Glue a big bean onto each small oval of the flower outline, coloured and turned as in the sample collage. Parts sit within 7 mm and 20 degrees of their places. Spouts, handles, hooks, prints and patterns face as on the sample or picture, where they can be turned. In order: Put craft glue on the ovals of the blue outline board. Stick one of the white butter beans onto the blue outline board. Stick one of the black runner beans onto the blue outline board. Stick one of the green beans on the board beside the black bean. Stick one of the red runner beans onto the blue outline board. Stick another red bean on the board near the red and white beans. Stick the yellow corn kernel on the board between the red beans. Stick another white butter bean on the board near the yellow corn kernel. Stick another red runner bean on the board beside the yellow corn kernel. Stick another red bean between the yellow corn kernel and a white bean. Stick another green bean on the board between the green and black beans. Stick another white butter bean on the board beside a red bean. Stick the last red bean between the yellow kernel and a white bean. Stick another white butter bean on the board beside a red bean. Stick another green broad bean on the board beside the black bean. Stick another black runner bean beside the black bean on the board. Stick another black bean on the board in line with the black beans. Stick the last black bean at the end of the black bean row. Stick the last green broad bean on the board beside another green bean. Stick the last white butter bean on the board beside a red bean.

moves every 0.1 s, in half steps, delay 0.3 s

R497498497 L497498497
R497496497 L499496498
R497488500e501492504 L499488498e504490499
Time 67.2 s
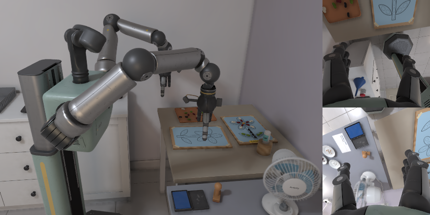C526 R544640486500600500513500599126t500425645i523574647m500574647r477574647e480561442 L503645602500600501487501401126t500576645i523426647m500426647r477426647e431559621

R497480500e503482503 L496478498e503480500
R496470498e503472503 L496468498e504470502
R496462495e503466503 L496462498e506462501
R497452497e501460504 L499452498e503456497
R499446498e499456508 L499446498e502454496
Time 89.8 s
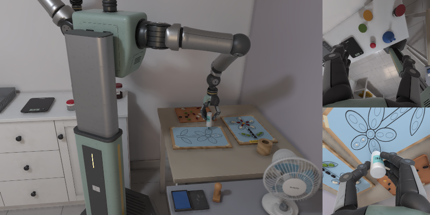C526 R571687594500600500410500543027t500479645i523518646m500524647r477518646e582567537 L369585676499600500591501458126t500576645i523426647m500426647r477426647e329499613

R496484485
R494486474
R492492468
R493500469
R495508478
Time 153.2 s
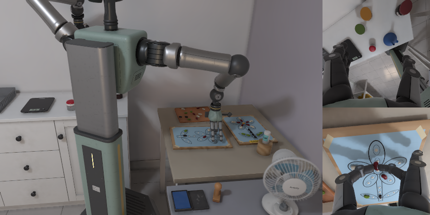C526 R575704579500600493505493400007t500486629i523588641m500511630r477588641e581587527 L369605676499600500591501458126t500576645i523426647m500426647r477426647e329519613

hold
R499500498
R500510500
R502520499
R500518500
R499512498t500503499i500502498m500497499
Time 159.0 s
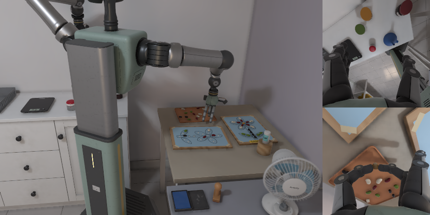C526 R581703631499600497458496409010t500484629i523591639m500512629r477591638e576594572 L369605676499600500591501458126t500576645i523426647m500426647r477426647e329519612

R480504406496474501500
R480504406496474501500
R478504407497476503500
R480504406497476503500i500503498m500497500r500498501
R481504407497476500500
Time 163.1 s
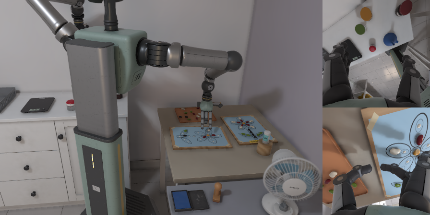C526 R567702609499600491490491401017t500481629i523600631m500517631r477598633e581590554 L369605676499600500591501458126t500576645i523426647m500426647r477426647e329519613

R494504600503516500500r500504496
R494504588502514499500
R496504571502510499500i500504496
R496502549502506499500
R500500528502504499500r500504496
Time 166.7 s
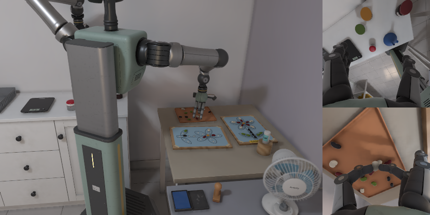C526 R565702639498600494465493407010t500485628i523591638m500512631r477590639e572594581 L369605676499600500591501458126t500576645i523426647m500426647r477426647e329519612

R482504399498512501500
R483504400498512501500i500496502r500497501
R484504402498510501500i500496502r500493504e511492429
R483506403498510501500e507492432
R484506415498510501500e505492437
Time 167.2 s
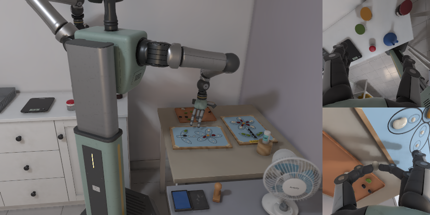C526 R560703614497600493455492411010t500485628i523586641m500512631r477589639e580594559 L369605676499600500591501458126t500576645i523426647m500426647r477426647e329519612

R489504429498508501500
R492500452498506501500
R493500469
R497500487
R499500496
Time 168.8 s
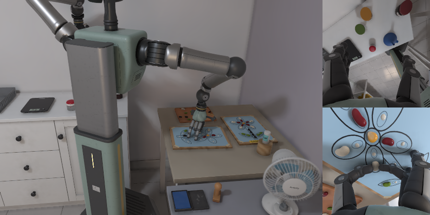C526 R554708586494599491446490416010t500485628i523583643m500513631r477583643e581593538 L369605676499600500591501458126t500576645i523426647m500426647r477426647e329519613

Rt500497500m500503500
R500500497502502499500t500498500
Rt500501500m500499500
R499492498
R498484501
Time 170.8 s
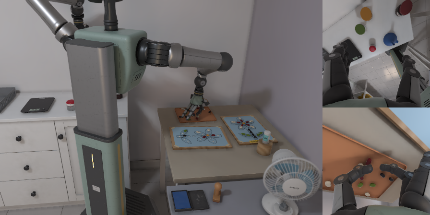C526 R555703630492599493424490436014t500483628i523602630m500515631r477598633e574597574 L369605676499600500591501458126t500576645i523426647m500426647r477426647e329519612

R501500523503504500500
R502498509r500502498
R500498500500500500500r500503497
hold
hold
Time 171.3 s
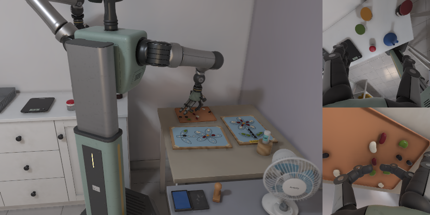C526 R556704648492599495417490445014t500483628i523602629m500515631r477601631e567599587 L369605676499600500591501458126t500576645i523426647m500426647r477426647e329519612

R502510499498500501500
R502518499498500504500
R500522497498500504500
R500522497500498503500
R500518497
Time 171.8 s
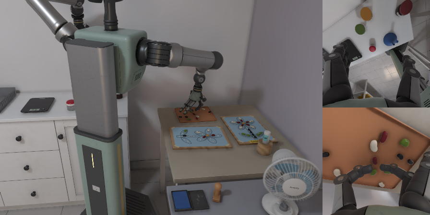C526 R556705649491599494417489446014t500483628i523602629m500515631r477601631e566599588 L369605676499600500591501458126t500576645i523426647m500426647r477426647e329519612

R500512497500500500500
hold
Rt500500501
Rt500501501m500498500r500502498
Rt500504501m500495500
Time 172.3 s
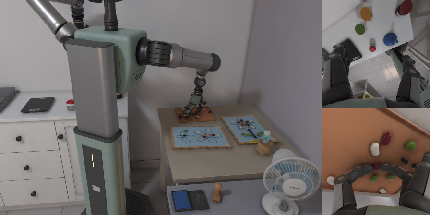C526 R556711649489599493417487445014t500484628i523602629m500515631r477601631e564602590 L369605676499600500591501458126t500576645i523426647m500426647r477426647e329519612

hold
Rt500504501m500495500
Rt500499500i500499501m500497498r500502498
Rt500501498i500495504m500495496r500499501
Rt500501498i500494505r500496503
R500492497t500503499i500494505m500494497r500495504
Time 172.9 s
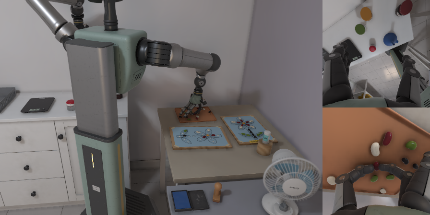C526 R556710649489599493417487445008t500486629i523602629m500513631r477600632e564602590 L369605676499600500591501458126t500576645i523426647m500426647r477426647e329519612

R499480496i500494505m500495499r500495504
R502470490i500494505r500494504
R505464481500502500500i500494504
R508466460500504500500i500497502r500497502
R513474437502504499500t500504498m500495497r500496503
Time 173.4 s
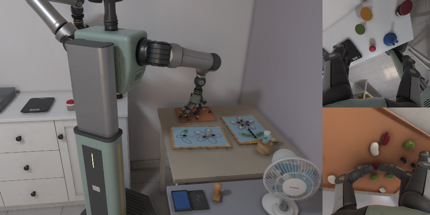C526 R556709648489599493417487445007t500486628i523596635m500511630r477595636e565602589 L369605676499600500591501458126t500576645i523426647m500426647r477426647e329519612

R517488416502506499500i500497502r500495503
R521498403502508499500r500497502e540486413
R523502396502508499500r500500499
R522500394500508497500r500499500
R521502393500508497500
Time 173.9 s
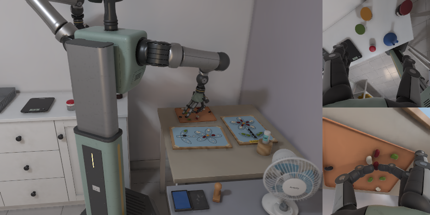C526 R558702635490599494415488448007t500486628i523590639m500511631r477588640e574597575 L369605676499600500591501458126t500576645i523426647m500426647r477426647e329519612

R521504393502508499500r500496502
R521504393502508499500
R524504393500510497500
R520504395500510497500
R519504397500508497500
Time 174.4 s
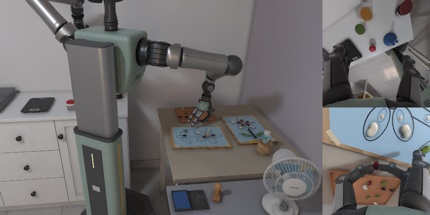C526 R564703606491600496411490455007t500486628i523588641m500511631r477585641e581594547 L369605676499600500591501458126t500576645i523426647m500426647r477426647e329519612

R518504408500506497500
R515502426502506499500
R509500448
R504500471500502500500
R503500487
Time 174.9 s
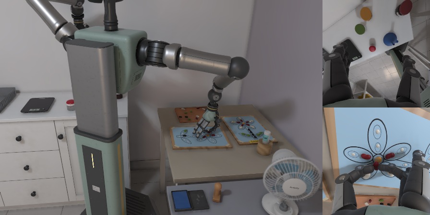C526 R568704580493600497408493462007t500486628i523588641m500511631r477583642e579588522 L369605676499600500591501458126t500576645i523426647m500426647r477426647e329519613

hold
R499498498
hold
hold
hold
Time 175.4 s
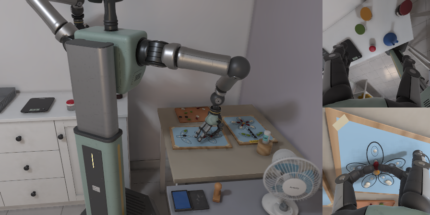C526 R570705571493600498407493464007t500486628i523588641m500511631r477583643e578586515 L369605676499600500591501458126t500576645i523426647m500426647r477426647e329519613

R498510501
R497520503
R497520500
R497512497t500503499m500496498
R499506498t500501499m500499499
Rt500499500m500501500
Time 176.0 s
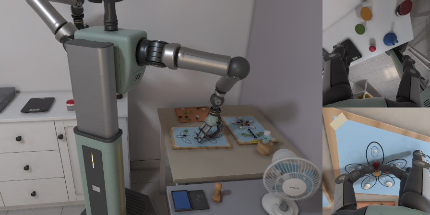C526 R570706571494600498407493464007t500486628i523588641m500511631r477583643e578587516 L369605676499600500591501458126t500576645i523426647m500426647r477426647e329519613

hold
Rt500498500m500501500
Rt500498500m500501500
Rt500497500m500502500
Rt500498500m500502500
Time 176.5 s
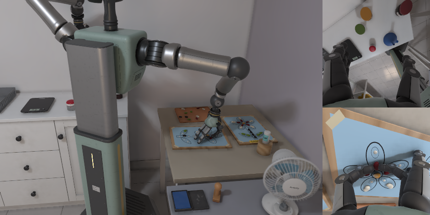C526 R570708571493600498407492464009t500486628i523588640m500512631r477585642e578588517 L369605676499600500591501458126t500576645i523426647m500426647r477426647e329519613

R497500497t500499500
R497494497r500497502
R499484498r500496502
R498474510
R495468525500502497500i500505497r500506497
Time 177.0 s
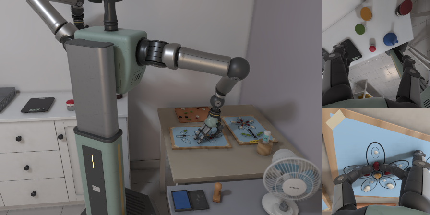C526 R570708571492600498407492464013t500483628i523588640m500514631r477585641e578588517 L369605676499600500591501458126t500576645i523426647m500426647r477426647e329519613

R488474546502504499500i500509493r500513492
R485486564500506500500i500511491r500513492
R483494581500508500500i500509492r500512491e514516574
R481500590500508500500i500507494r500510492
R481500593500508500500i500505496
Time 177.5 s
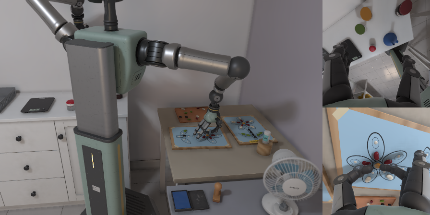C526 R569703577494600498406494466014t500483628i523592638m500515631r477587640e579587519 L369605676499600500591501458126t500576645i523426647m500426647r477426647e329519613

R477502591500508500500
R478504593500508500500r500502498
R479504592500508500500
R479504592500508500500
R479504592502508499500
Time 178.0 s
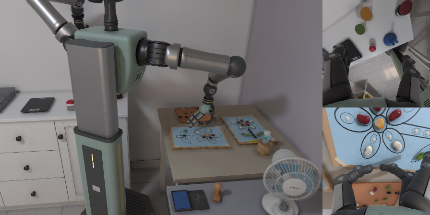C526 R564703601493600498404493473014t500483628i523602629m500515631r477601630e581593541 L369605676499600500591501458126t500576645i523426647m500426647r477426647e329519613

R481504580502506499500r500501500e479510579
R485502564500506500500
R491500543
R495500525
R498500510
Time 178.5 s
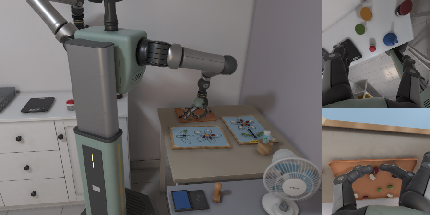C526 R560704626494600499402493480014t500483628i523603629m500515631r477603629e578597564 L369605676499600500591501458126t500576645i523426647m500426647r477426647e329519612

hold
hold
hold
R497508497502502499500
R497518497502502496500
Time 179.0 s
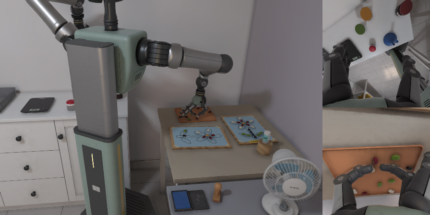C526 R559704633494600499402493481014t500483628i523603629m500515631r477603629e575598571 L369605676499600500591501458126t500576645i523426647m500426647r477426647e329519612

R500522497501500494500
R500520497502500496500
R497516497
R499512498
hold
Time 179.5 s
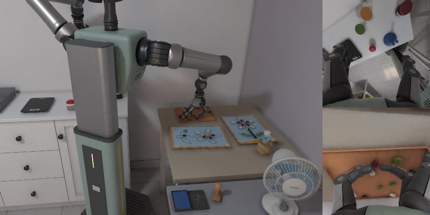C526 R558708633496600499402496482014t500483628i523603629m500515631r477603629e575600571 L369605676499600500591501458126t500576645i523426647m500426647r477426647e329519612

R499500498
Rt500502501m500498500
Rt500505501m500495500
Rm500495500
Rt500502500m500498500
R500500497t500501499i500499501m500497498r500499501
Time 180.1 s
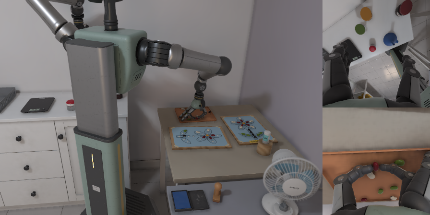C526 R558711633497600500402497482013t500483628i523603629m500514631r477603629e574601572 L369605676499600500591501458126t500576645i523426647m500426647r477426647e329519612

Rt500502497i500494505m500494496r500496504
R500498497r500493506
R500490497t500503498i500494505r500492506
R500480497i500494505r500494505
R501470492500502500500i500494505m500495498r500494505
R503464485500504500500i500493505r500493504
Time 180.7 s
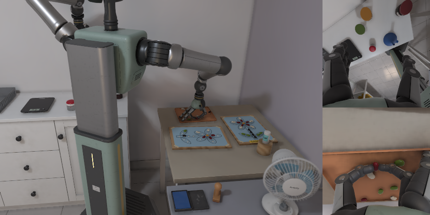C526 R558711633497600500402497482008t500486629i523599632m500512630r477600632e574601571 L369605676499600500591501458126t500576645i523426647m500426647r477426647e329519612

R508468465500508500500r500497502
R513476446500514500500i500497502r500498501
R520488427500520503500i500497502r500496502
R523498414500522503500
R523502409500524503500
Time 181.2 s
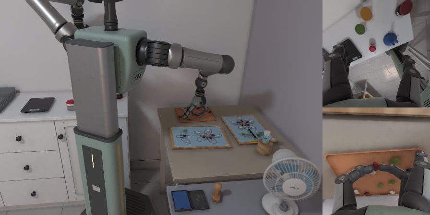C526 R559703629497600500401497486008t500485629i523590639m500512630r477589639e577598566 L369605676499600500591501458126t500576645i523426647m500426647r477426647e329519612

R522504407500524503500r500496502
R522506407500524503500
R522506410501524502500
R518506421500522500500
R515504436498518501500
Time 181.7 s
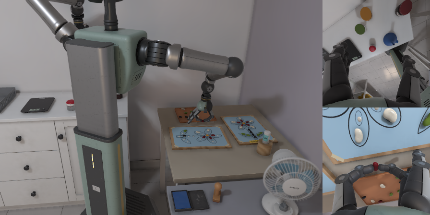C526 R564702609495600501400495504008t500485629i523587641m500512630r477586641e581595544 L369605676499600500591501458126t500576645i523426647m500426647r477426647e329519612

R510502456500510503500
R506502472501506502500
R503500487
hold
hold
